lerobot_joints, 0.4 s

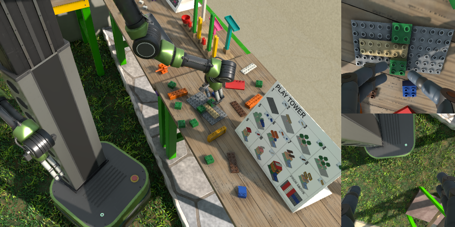R joints 1 -45 112 -1 -107 -1, 72 -222 846, 0 0 -100, 100 0 0, 126, tips 0 -75 146, 12 74 147, -12 74 147. L joints 33 14 59 -29 -97 -46, 392 489 811, 5 2 -100, -96 28 -4, 34, tips 0 25 143, 12 -26 146, -12 -26 146. Torso joints 788. Base. Camera 823 -417 1942, -37 50 -79, 80 60 0
{"right_j1.pos": 1.3, "right_j2.pos": -44.8, "right_j3.pos": 111.9, "right_j4.pos": -0.9, "right_j5.pos": -107.1, "right_j6.pos": -1.4, "right_grip.pos": 100, "right_thumb_x.pos": 0.0, "right_thumb_y.pos": -74.9, "right_thumb_z.pos": 145.6, "right_index_x.pos": 11.5, "right_index_y.pos": 73.7, "right_index_z.pos": 146.7, "right_middle_x.pos": -11.5, "right_middle_y.pos": 73.7, "right_middle_z.pos": 146.7, "left_j1.pos": 33.4, "left_j2.pos": 13.8, "left_j3.pos": 58.9, "left_j4.pos": -29.2, "left_j5.pos": -97.0, "left_j6.pos": -46.1, "left_grip.pos": 27, "left_thumb_x.pos": 0.0, "left_thumb_y.pos": 24.6, "left_thumb_z.pos": 143.1, "left_index_x.pos": 11.5, "left_index_y.pos": -26.1, "left_index_z.pos": 145.8, "left_middle_x.pos": -11.5, "left_middle_y.pos": -26.1, "left_middle_z.pos": 146.1, "t1.pos": 788.3, "forward.pos": 0.0, "left.pos": 0.0, "turn_left.pos": 0.0}

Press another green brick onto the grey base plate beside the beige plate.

{"right_j1.pos": 1.4, "right_j2.pos": -44.8, "right_j3.pos": 111.8, "right_j4.pos": -0.9, "right_j5.pos": -107.1, "right_j6.pos": -1.4, "right_grip.pos": 100, "right_thumb_x.pos": 0.0, "right_thumb_y.pos": -74.8, "right_thumb_z.pos": 145.6, "right_index_x.pos": 11.5, "right_index_y.pos": 73.6, "right_index_z.pos": 146.8, "right_middle_x.pos": -11.5, "right_middle_y.pos": 73.6, "right_middle_z.pos": 146.7, "left_j1.pos": 33.4, "left_j2.pos": 13.0, "left_j3.pos": 61.9, "left_j4.pos": -29.3, "left_j5.pos": -99.0, "left_j6.pos": -47.2, "left_grip.pos": 32, "left_thumb_x.pos": 0.0, "left_thumb_y.pos": 29.6, "left_thumb_z.pos": 145.0, "left_index_x.pos": 11.5, "left_index_y.pos": -28.2, "left_index_z.pos": 146.8, "left_middle_x.pos": -11.5, "left_middle_y.pos": -28.6, "left_middle_z.pos": 146.1, "t1.pos": 788.3, "forward.pos": 0.0, "left.pos": 0.1, "turn_left.pos": 0.0}
